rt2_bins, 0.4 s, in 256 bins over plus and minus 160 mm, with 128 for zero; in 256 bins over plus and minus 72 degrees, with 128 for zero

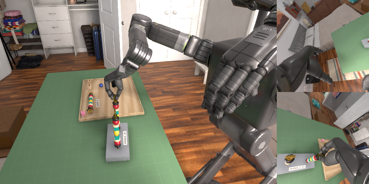R 456 -238 211, 0 0 -100, 65 -76 0, 1, tips 15 38 124, 23 53 125, 7 54 125, -10 42 56, -22 41 51. L 363 218 439, 0 0 -100, -100 0 0, 96, tips 15 12 123, 21 -106 124, 4 -106 125, -13 -107 122, -28 -104 102. Base. Camera 665 437 643, -37 -78 -51, -91 43 0

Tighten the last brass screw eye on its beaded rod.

0 128 128 128 128 128 151 243 126 112 134 129 137 131 128 138 133 128 127 128 128 128 128 128 128 128 128 128 128 0 128 128 128 128 128 128 128 128 128 128 128 128 128 128 128 128 128 128
